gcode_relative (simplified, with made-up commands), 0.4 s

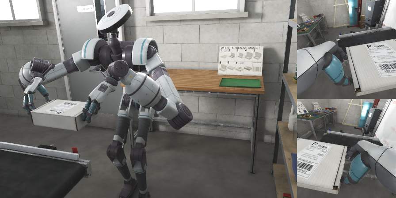R 697 -145 1054, 7 41 -91, 99 -12 2, 70, tips 16 14 153, 29 104 155, 6 105 154. L 698 148 1053, 6 -41 -91, -99 -12 -1, 71, tips 17 -13 153, 29 -105 155, 6 -105 154. Base. Camera 1681 859 1519, -87 -36 -33, -37 93 -5

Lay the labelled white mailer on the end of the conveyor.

T1 G91 G1 X0.0 Y0.0 Z0.0 A0.0 B0.0 C0.0 S73.2
T2 G91 G1 X0.0 Y0.0 Z0.0 A0.0 B0.0 C0.0 S73.3
M100 (base) 112.0 -6.9 0.8
